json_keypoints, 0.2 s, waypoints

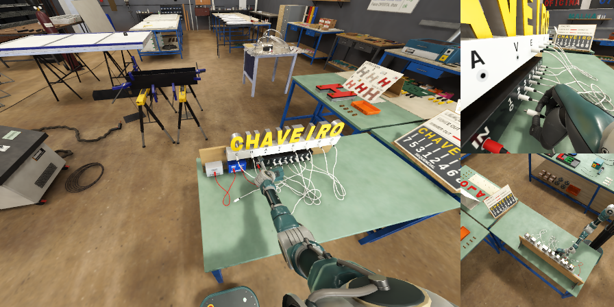R 644 -384 48, 59 -12 -80, 0 -99 15, 1, tips 18 34 107, 18 55 109, 7 45 63, -10 43 56, -22 42 51. Base. Head -11 46. Camera 133 -20 794, 68 -14 -72, -20 -98 0
{"arm": {"points": [572.9, -370.1, 143.9, 644.1, -373.9, 46.8, 644.2, -394.6, 50.0], "thumb": [17.5, 34.2, 106.7], "index": [18.5, 55.4, 108.8], "middle": [6.5, 44.8, 63.5], "ring": [-10.5, 42.8, 56.3], "little": [-22.1, 41.5, 51.1]}, "base": [0.0, 0.0, 0.000], "head": [-0.200, 0.799]}

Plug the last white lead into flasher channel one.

{"arm": {"points": [586.7, -367.4, 146.0, 654.5, -373.4, 46.7, 654.2, -393.1, 49.7], "thumb": [17.8, 38.4, 104.7], "index": [19.3, 50.5, 105.9], "middle": [6.5, 44.3, 64.0], "ring": [-10.5, 42.4, 56.8], "little": [-21.9, 41.0, 51.7]}, "base": [0.0, 0.2, 0.000], "head": [-0.199, 0.799]}
